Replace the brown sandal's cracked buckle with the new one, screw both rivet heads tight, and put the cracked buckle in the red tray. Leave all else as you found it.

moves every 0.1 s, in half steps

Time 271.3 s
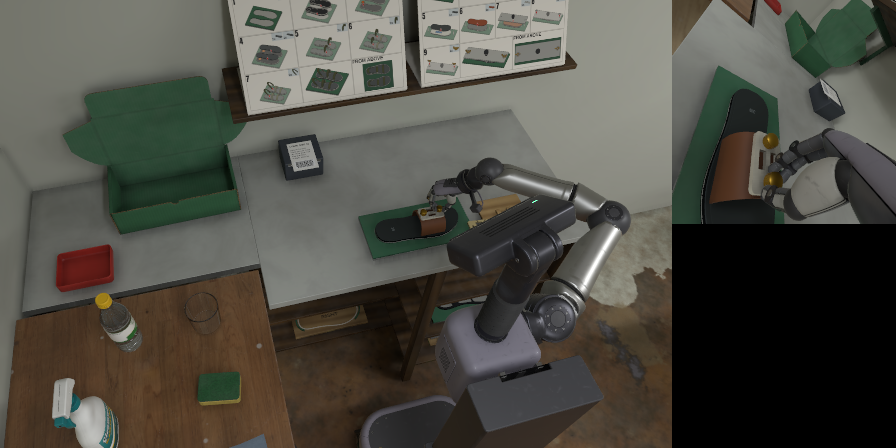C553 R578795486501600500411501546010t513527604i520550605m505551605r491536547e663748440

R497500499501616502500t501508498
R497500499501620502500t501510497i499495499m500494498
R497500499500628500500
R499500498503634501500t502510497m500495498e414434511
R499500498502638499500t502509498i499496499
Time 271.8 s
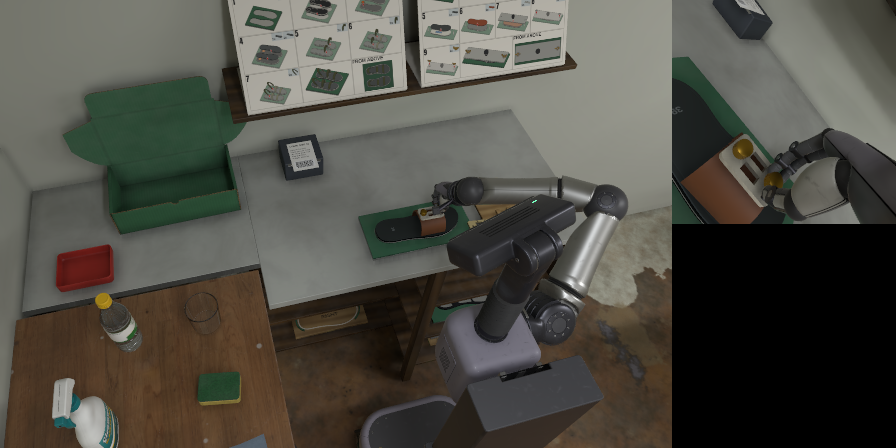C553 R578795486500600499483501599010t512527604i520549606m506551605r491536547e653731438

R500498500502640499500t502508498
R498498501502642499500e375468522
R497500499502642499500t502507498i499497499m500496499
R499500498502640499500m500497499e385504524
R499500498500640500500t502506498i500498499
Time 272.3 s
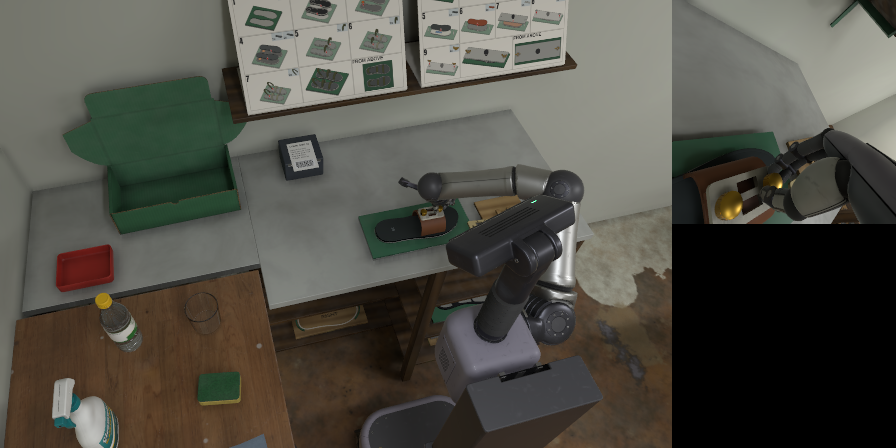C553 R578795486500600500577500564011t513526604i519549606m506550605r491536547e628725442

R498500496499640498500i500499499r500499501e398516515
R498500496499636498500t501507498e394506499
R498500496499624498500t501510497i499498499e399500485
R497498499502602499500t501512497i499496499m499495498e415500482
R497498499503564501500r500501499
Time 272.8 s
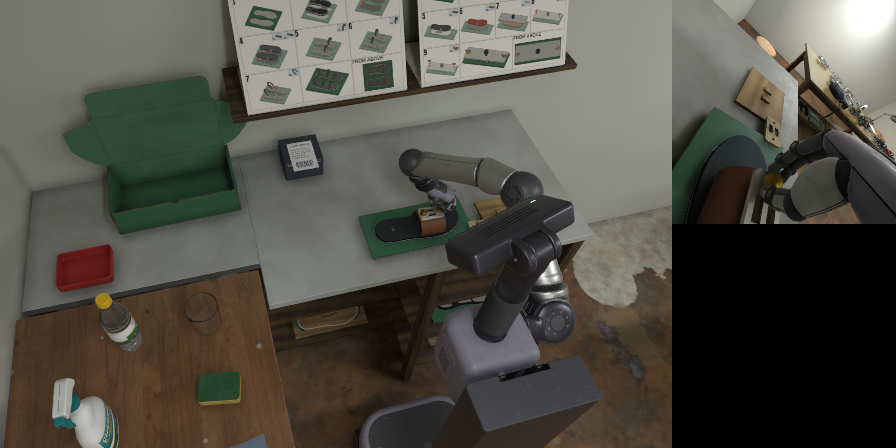C553 R578795486501600500597499477010t513527604i520550605m505550605r491536548e607726442

hold
Rt502510497i499494498
hold
Rt502509497i499495498m500496498
Rt502507498i499496499
R497498499t501503499i500498499m500498499
R496496497t500499500i500501500m500500501e489494492
R496496497500498500500t500498500i500502500m500502500e486492489
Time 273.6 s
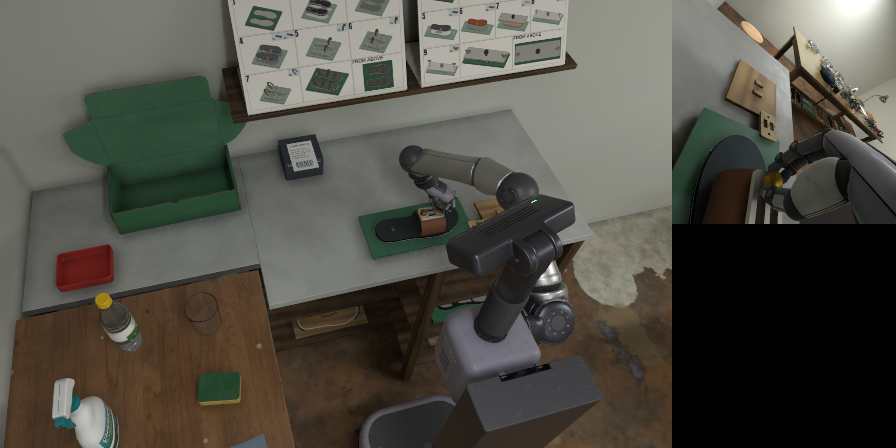C553 R578795486500600500596500471011t513526604i520550605m505551605r491537547e604726442

R496496497500494500500t500497500i500503500m500503500e485490487
R496498497500472500500t500496500i500504500m500504499e483478475
R499498498500442500500t500498500
R499496498500408500500t500499500m500502500
R500496496500384500500i500502500r500499502
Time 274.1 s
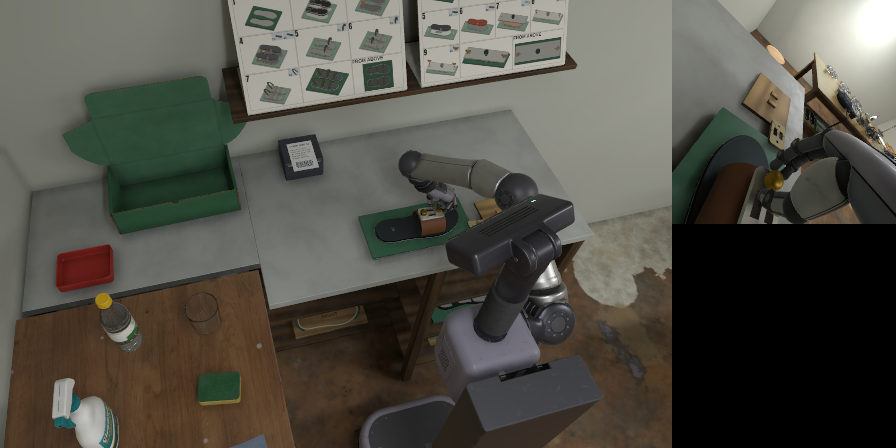C553 R578795486500600500600500499020t513523604i520555606m505556605r491537547e602721436

R501496497500368500500t500499500r500498505e563446460
R500496496500362500500m500501500r500498506e588456470
R500496496500360500500r500498505
R498496496500360500500r500499504e615478479
R498496496500362500500
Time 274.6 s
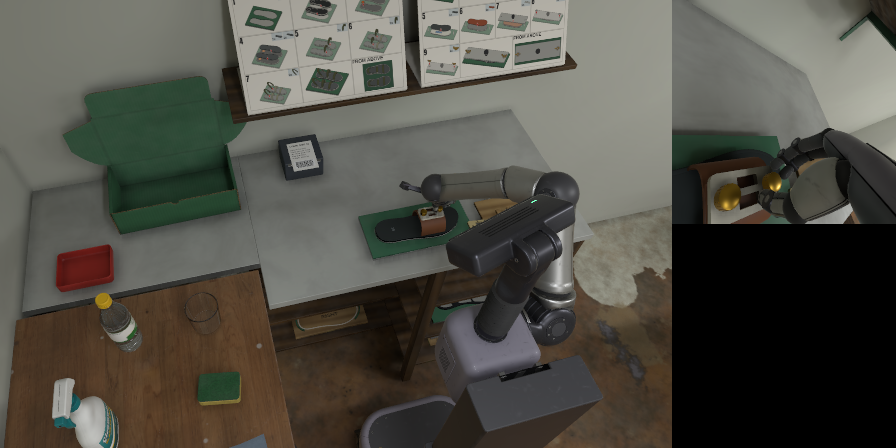C553 R578794486500600500553500585022t513522604i520556606m505557605r492534554e620712429

R498498496500362500500e634514496
R499498498500364500500
R501498497501368502500
R502498499501376502500
R500500500501384502500
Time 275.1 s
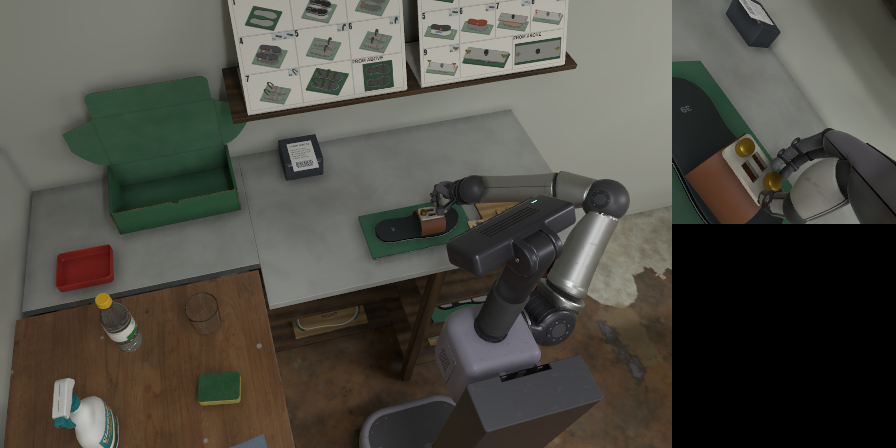C553 R578794485500600499457501590022t513522604i520556606m505557605r492534555e647719430

R499498503503388501500
R499500503503390501500
R501498502503390501500
R501500502500384500500
R500498500500374500500
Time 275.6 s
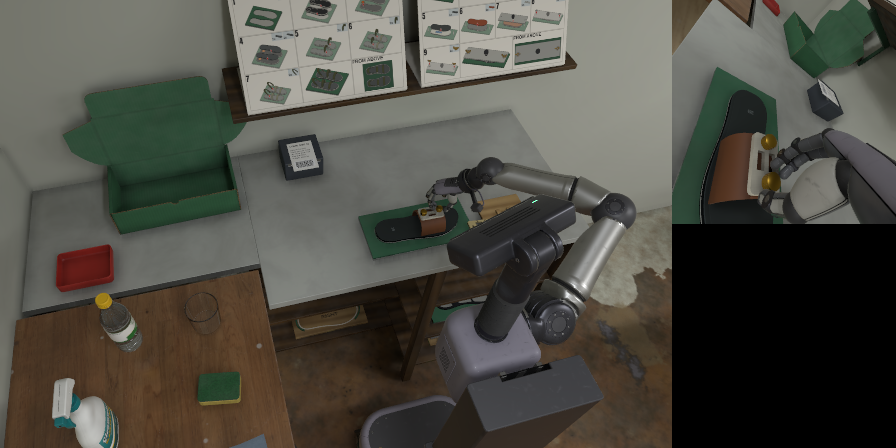C553 R579794486501600500405501530022t513522604i520556606m505557605r492534555e660739438

R497498499501364502500
R497498499499360503500e430548562
R495498498499358503500
R495500498499360503500
R495500498501366502500
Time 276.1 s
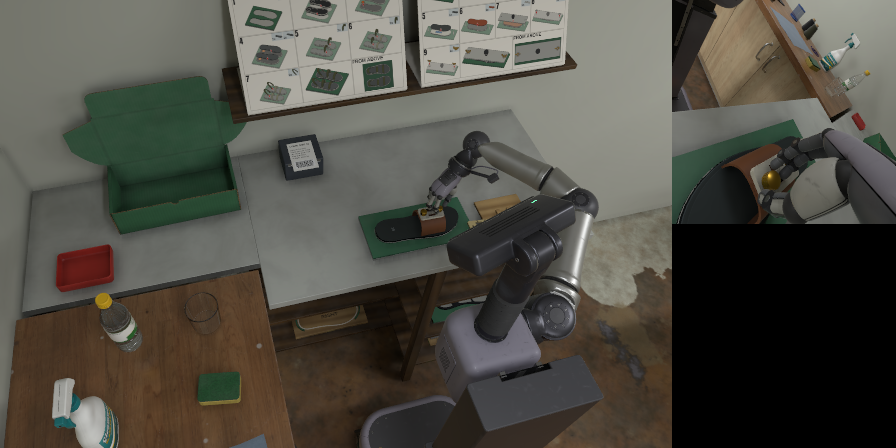C553 R578794486500600500424500434022t513522604i520556606m505557605r492534555e645749451

R496500497500378500500
R498498496501406497500
R499498498501444497500
hold
hold
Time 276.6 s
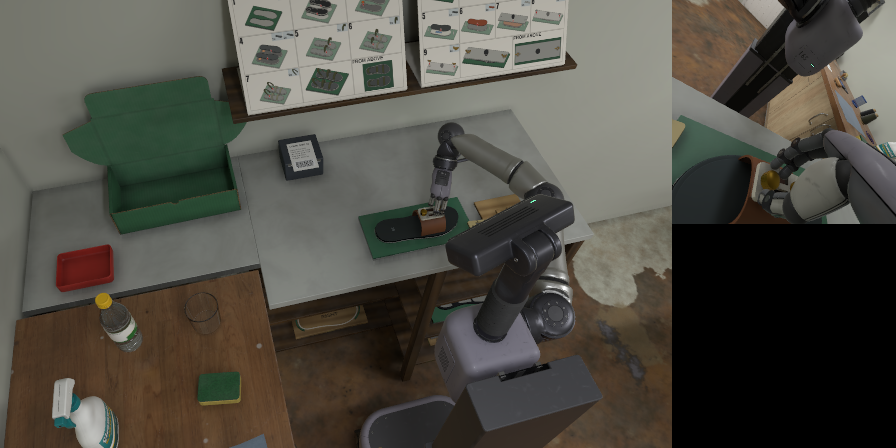C553 R578794486499600499477499403022t513522604i520556606m505557605r492534555e630750455

hold
R498498496
R498498496
hold
Rt500503500i500496500m500497500
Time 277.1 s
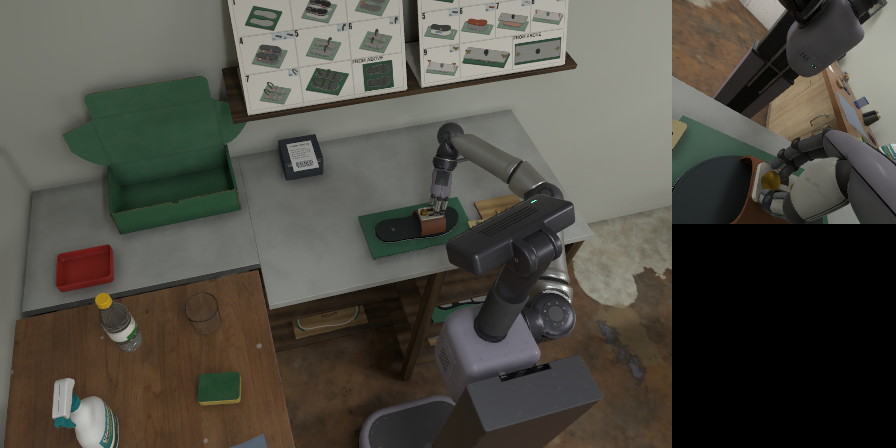C553 R578794486500600500477500403022t513522604i520556606m505557605r492534555e629750455

Rt500504500i500494500m500496500
Rm501496500
Rt500504500m501496500
R499500498500502500500t500499500m501500500
R499500498500504500500t500503499i499496499m500499499
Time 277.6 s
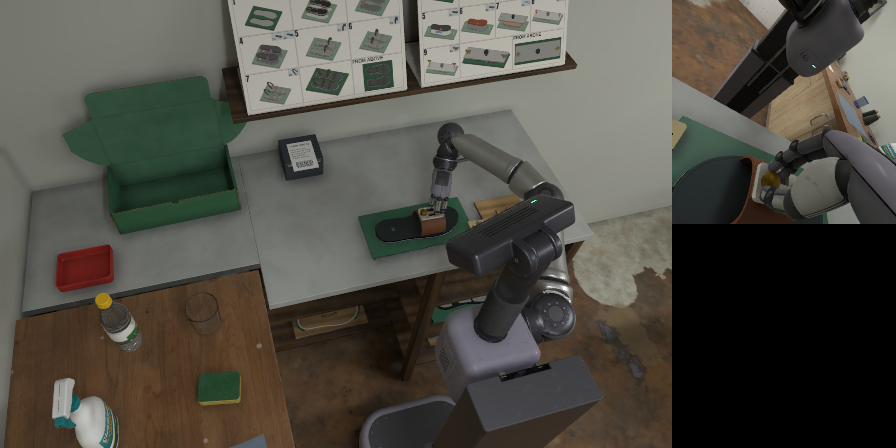C553 R578794486500600500476500403014t513525604i520552606m506553605r492534555e630750455

R499500498500508500500t500505499i499495499m499498499r500500498
R499498498502532499500
R499498498502564499500t500504499r500500497e557500489
R501498497500598500500
R501500497501620502500t501505498i499495498r500500498
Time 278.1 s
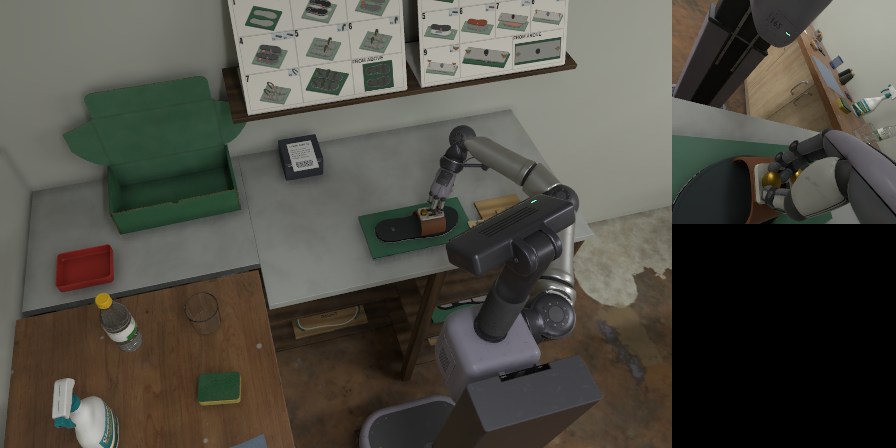C553 R578794486501600501440501420012t512527604i520551606m505552605r492534552e638750454

R499500498501634502500t502506498m500498499r500500498
R499498498501638502500t502507498i499494498m500497499r500500498
R498498496499640503500t502507498m500496499r500500498e592472439
R498498496499638503500t502509498i498493498r500501498
R498498496502632504500r500501498
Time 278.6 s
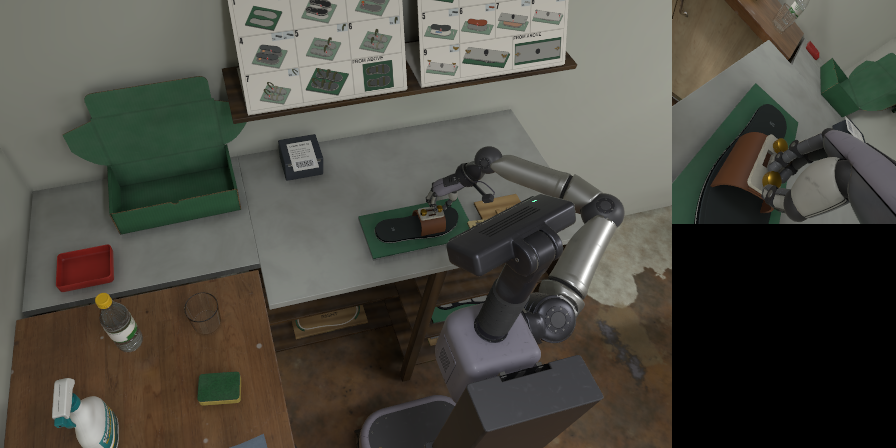C553 R579795486502600500401502510011t512528604i520551606m505551605r492534549e658744442

R496498496502622504500
R496498496502614504500r500501498
R496500497501610502500
R496498497501608502500
R498498496500612500500
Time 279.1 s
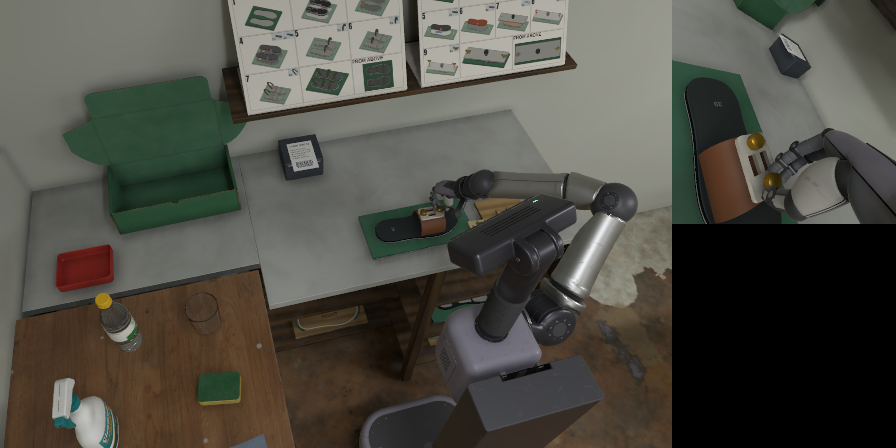C553 R578795485500600500442500581011t511527604i520550605m505551605r491535547e651722431

R499498498500616500500
R499500498502624499500e353434459
R498500501502632499500
R498500501502638499500
R497500499502640499500e370506504
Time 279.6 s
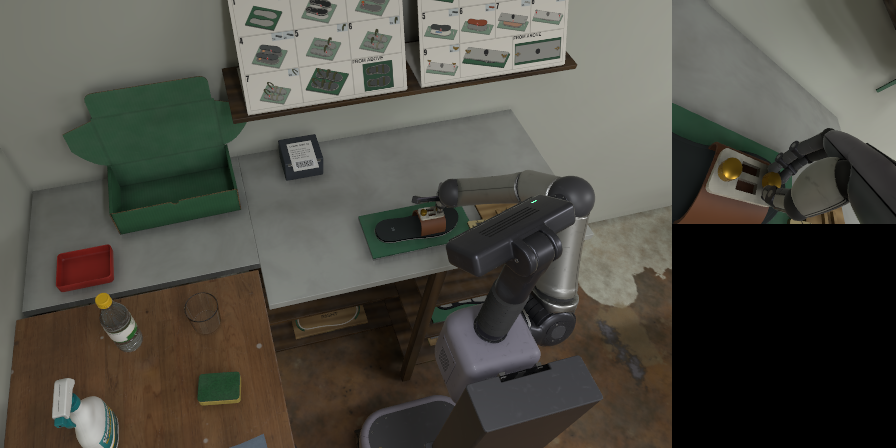C553 R578795486499600499532501595011t512527604i520550606m505551605r491535547e621707423

R497500499502640499500
R497500499502640499500e399538530
R497500499499640498500
R497500499499638498500
R497502499500630500500e446562549
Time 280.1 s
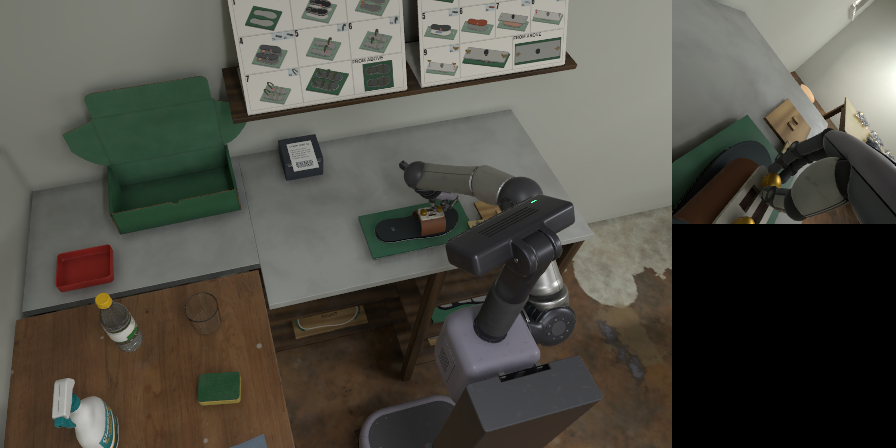C553 R578795486500600501598500520011t512527604i520550606m505551605r491535547e600715428

R496502497500618500500
R496500497498588501500
R497500499498550501500
hold
R496500497500506500500
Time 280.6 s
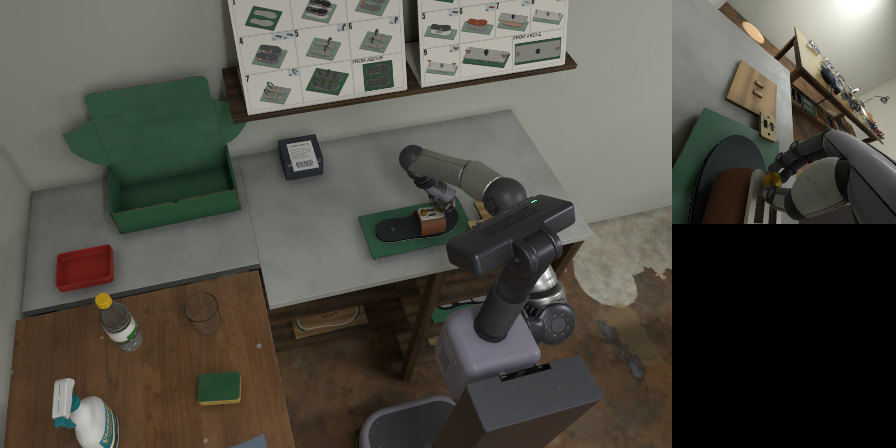C553 R578795486500600500596500471011t512528604i520550606m505551605r491535547e595723435

hold
hold
Rt502506498i499495498m500497498r500501500
R497500499500498500500t501502500i500498500m500499500r500501500
R499500498500496500500t500499500i500501500m500501500r500499500
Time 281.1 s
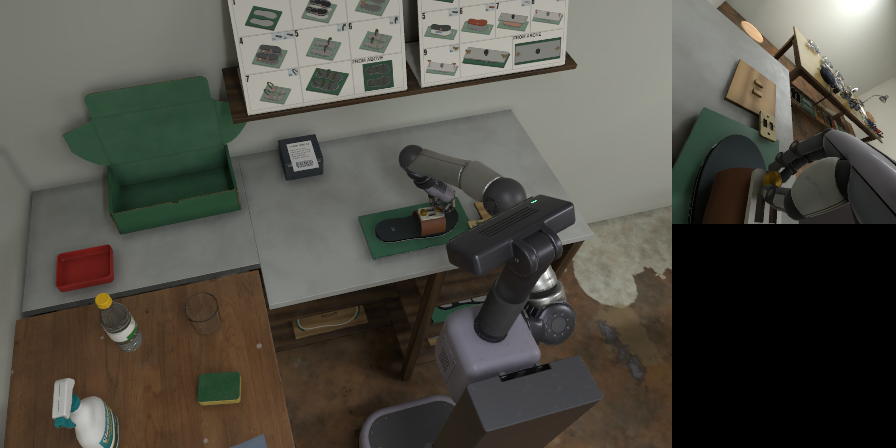C553 R578795486500600500596500471012t512527604i520552606m505552605r491536547e595724435

R499500498500490500500t500497500i500502500m500502500r500499500
R499498498500464500500t500496500i499503500m500503500
R499498498500432500500t500496500i499503500m500504500
R499496498500400500500t500498500
R500496496502378499500t500499500i500503499r500500501
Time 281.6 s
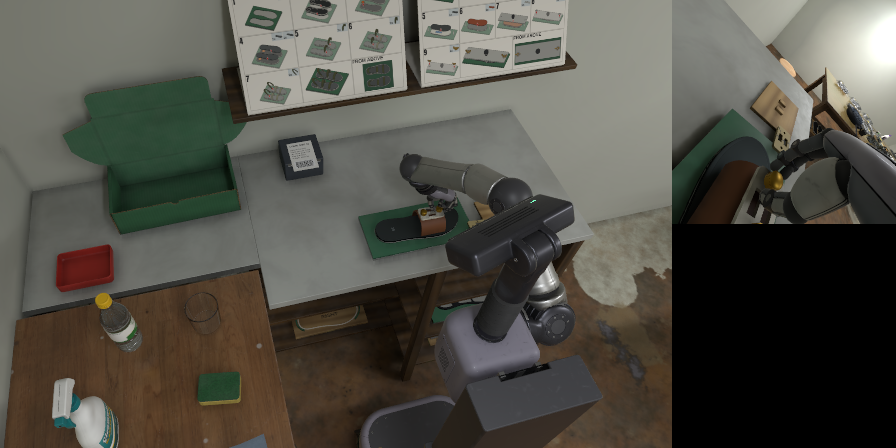C553 R578795486500600500599500514020t512523604i519555606m505556605r491535547e596719431

R500496496502366499500t500499500r500499504e557438449
R500496496500362500500r500499506
R501496497500360500500i501500500r500499506e593454467
R499496498500360500500r500500505
R498498496500360500500r500500503e619484488
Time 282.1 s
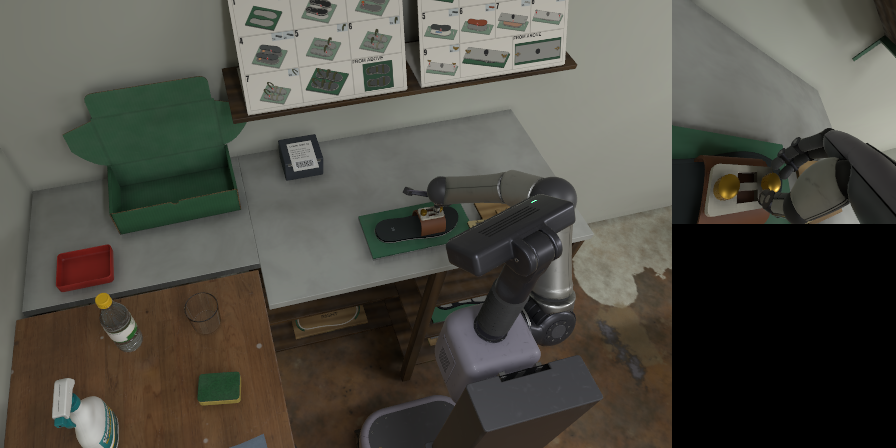C553 R578794486500600500539500592021t512523604i520557605m505557605r492534554e612707422

R498498496500362500500
R500498496500368500500
R499498498500374500500e652552536
R500500500500380500500e659588555
R501500502501386502500
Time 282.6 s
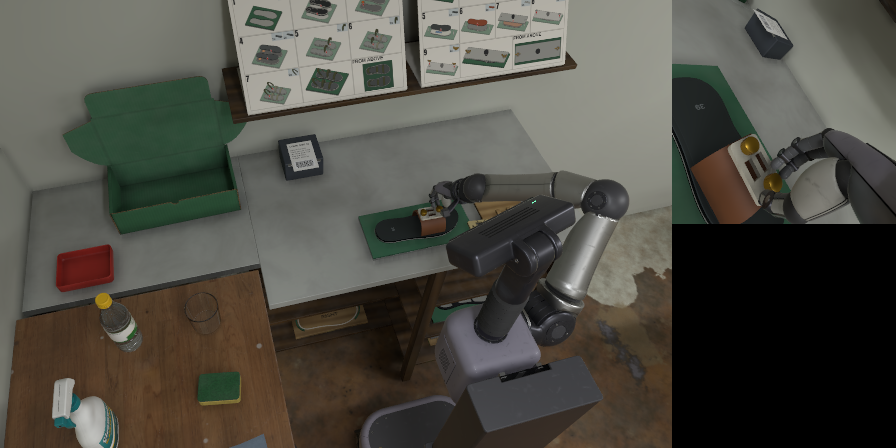C553 R578794485501600499446501584021t512522604i520557605m505557605r492534555e642714426

R502500504501390502500
R501498502503392501500
R501498502502390499500
R500498500502382499500
R500498500500372500500
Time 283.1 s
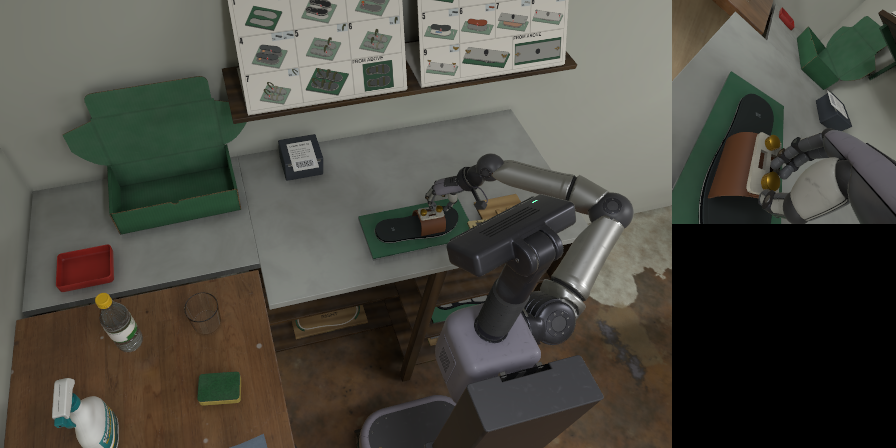C553 R579794486502600500402502517021t512522604i520557605m505557605r492534555e660738439

R500498500499364503500
R497498499499360503500e426548563
R495500498499358503500
R495500498501358502500
R496500497500368500500
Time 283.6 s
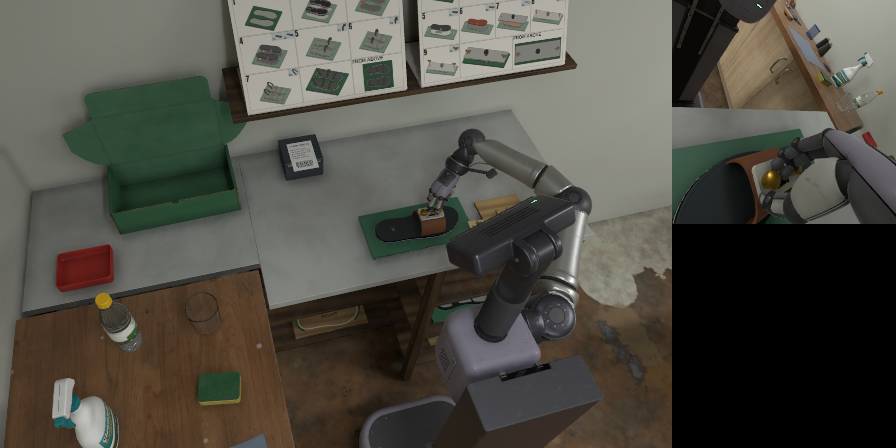C553 R578794486500600500435500424021t512522604i520557605m505557605r492534555e644748451

R496498497500382500500
R498498496499414498500
R498498496501452497500
R499498498501480497500
hold
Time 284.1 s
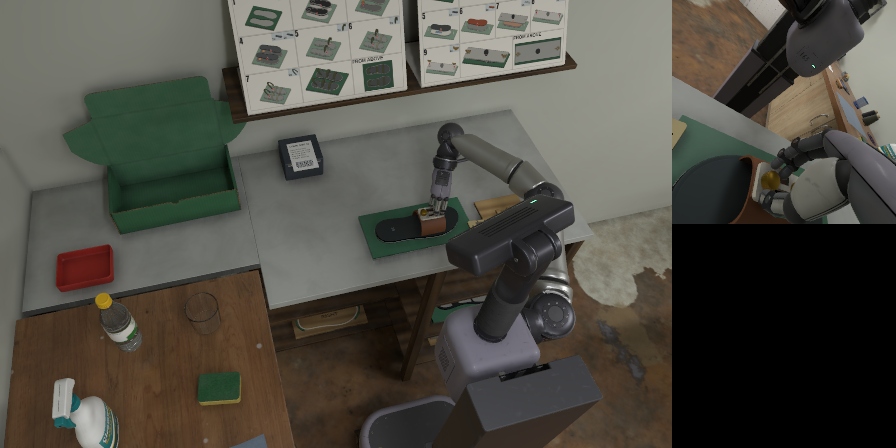C553 R578794486500600500477500403021t512522604i520557605m505557605r492534555e630750455

R499498498
hold
Rt501504500i500495500m500496500
hold
R498500496502502499500i500495500m500495500
Rt500503500i500497500m500496500
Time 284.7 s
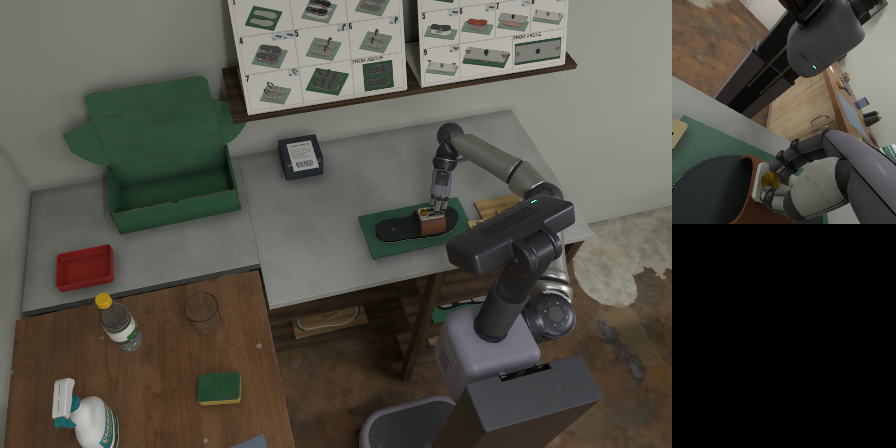C553 R578794486500600500477500403014t513526604i520553606m505553605r492534555e629750455

R499500498500504500500t500501500m501500500
R499498498500504500500t500505499i499497499m500499499r500500498
R499500498500512500500t500503499i499498499m500500499
R499500498500538500500t501505499i499496499m500497499r500500497
R499498498500572500500t501504499e564502489
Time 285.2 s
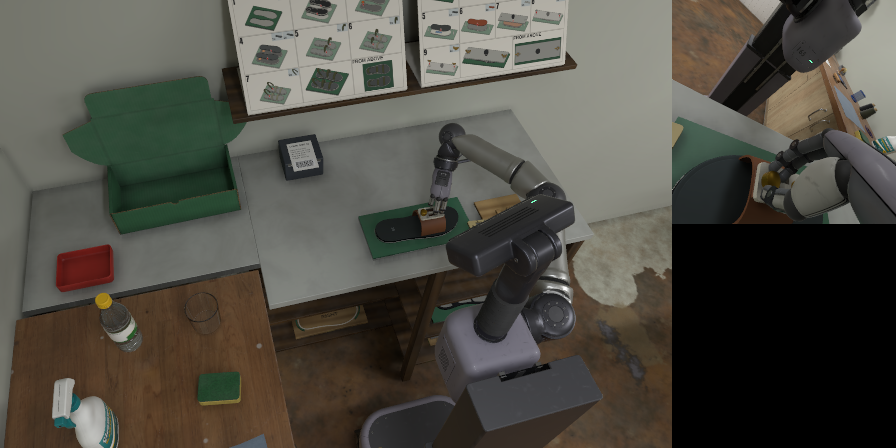C553 R578794486500600500469500405012t512527604i520552605m505552605r492534553e631749455

R501498497500604500500t501505499r500500498
R501498497501624502500t501506498i499495498m500497499r500500498
R501498497501634502500t501508498r500500498
R501500497501638502500t502509498m500496499r500500498
R498500496501640502500t502509497i499494498m500495498r500500498
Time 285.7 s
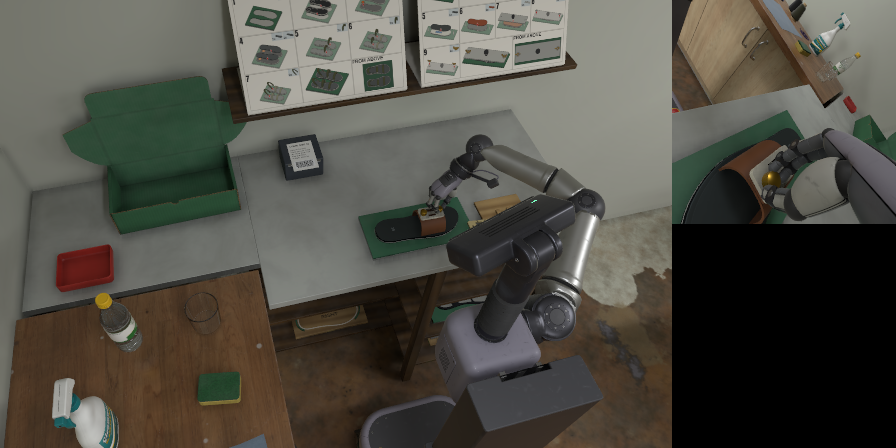C553 R579795486501600501407502464011t512528604i520551605m505551605r492534550e652746447

R498500496501638502500t502509497r500501498e563452438
R497498495502630504500
R496498496502620504500r500501499e496404442
R496498496502612504500
R496500496501610502500
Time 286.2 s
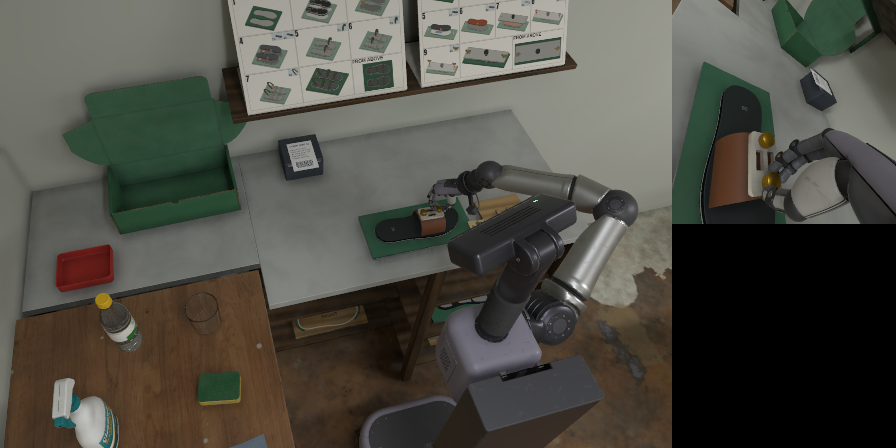C553 R578795486501600500416501555011t512527604i520550605m506551604r492535548e657730434

R498498496501610502500t503511497r500501499
R498498496500612500500e334376422
R499498498502618499500e327410430
R499500498502626499500
R498500501504632498500t505510497i499496499
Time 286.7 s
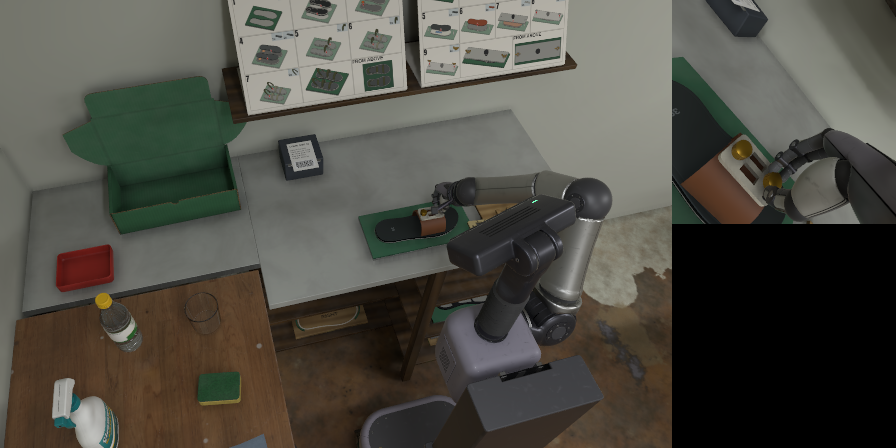C553 R578795485499600499486501599010t511528604i520550605m506552605r492536547e626706420

R498498501504638498500e362502484
R497500499501640497500
R496500500501640497500
R496500500499640498500e408546535
R496500500499640498500
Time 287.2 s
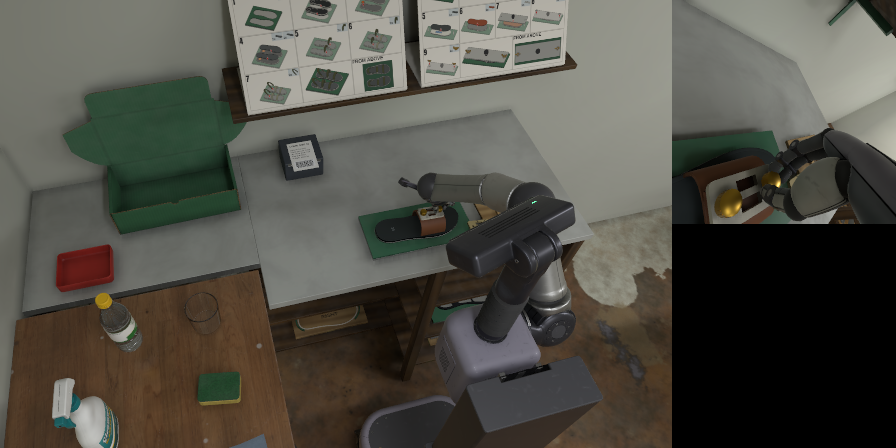C553 R578795486499600500578500563011t513527604i520551605m506551605r492536547e600710420

R497502499500640500500e439564557
R497502499499630498500
R497502499499614498500
R497500499499580498500
R497500499499544498500
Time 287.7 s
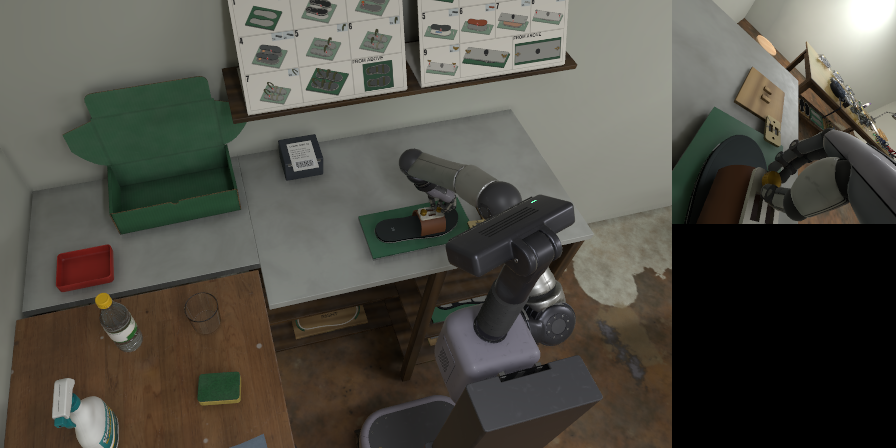C553 R578795486500600501597500478011t513528604i520551605m506551605r492536547e591722431

hold
hold
hold
Rt501509498m499496499
R498498501500498500500t501504499i499497499m500498499
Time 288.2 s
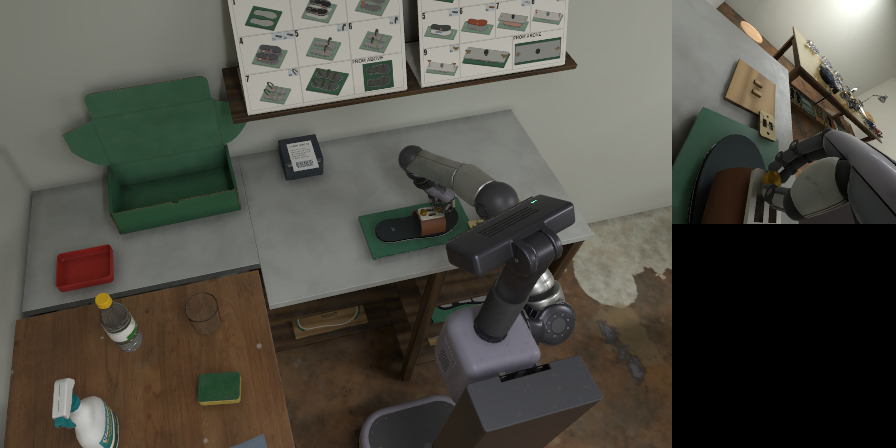C553 R578795486500600500596500470011t514528604i520551605m505551605r492536547e590723432

R498498501500496500500t500499500i500501500m500501500
R499500498500490500500t500498500i500502500m501502500
R499500498500464500500t500497500i500503500m500503500e508480485
R499498498500432500500t500497500m500503500e527464478
R499496498500400500500i500502500e545450469
